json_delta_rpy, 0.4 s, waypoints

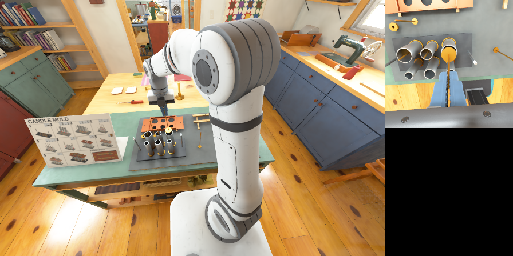R 496 218 299, 0 0 -100, 1 -100 0, 3. Base. Head -7 49. Camera 1 141 739, 65 -8 -75, -12 -99 0

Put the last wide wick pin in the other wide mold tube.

{"arm": {"position": {"x": 0.2, "y": -0.5, "z": -80.0}, "rotation": {"roll": 0.1, "pitch": 0.4, "yaw": 0.0}, "grip": 0.00}, "base": {"forward": 0.1, "left": 0.0, "turn_left": 0.0}, "head": {"pan": 0.1, "tilt": 0.0}}
